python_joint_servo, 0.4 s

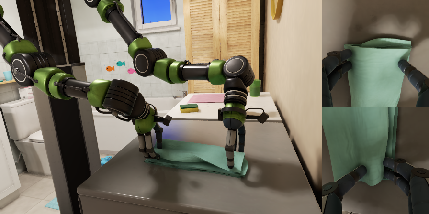R joints -35 38 44 55 -87 77, 502 232 885, -10 24 -96, 64 -73 -25, 26, tips 0 -22 146, 12 20 147, -12 20 147. L joints 25 34 56 40 -82 100, 656 407 882, 0 -1 -100, 60 -80 0, 78, tips 0 48 146, 12 -47 147, -12 -47 147. Torso joints 695. Camera 1120 -10 1191, -89 39 -25, 42 90 -9
right.servo_j([-0.617, 0.668, 0.771, 0.956, -1.512, 1.348])
right.gripper.move(0.026)
right.move_thumb(0.000, -0.022, 0.146)
right.move_index(0.012, 0.020, 0.147)
right.move_middle(-0.012, 0.020, 0.147)
left.servo_j([0.428, 0.591, 0.974, 0.692, -1.426, 1.738])
left.gripper.move(0.078)
left.move_thumb(0.000, 0.048, 0.146)
left.move_index(0.012, -0.047, 0.147)
left.move_middle(-0.012, -0.047, 0.147)
torso.move(0.695)

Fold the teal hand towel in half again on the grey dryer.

right.servo_j([-0.592, 0.648, 0.761, 1.069, -1.511, 1.269])
right.gripper.move(0.009)
right.move_thumb(0.000, -0.014, 0.146)
right.move_index(0.012, 0.011, 0.147)
right.move_middle(-0.012, 0.012, 0.147)
left.servo_j([0.428, 0.592, 0.973, 0.691, -1.426, 1.738])
left.gripper.move(0.077)
left.move_thumb(0.000, 0.048, 0.145)
left.move_index(0.012, -0.047, 0.146)
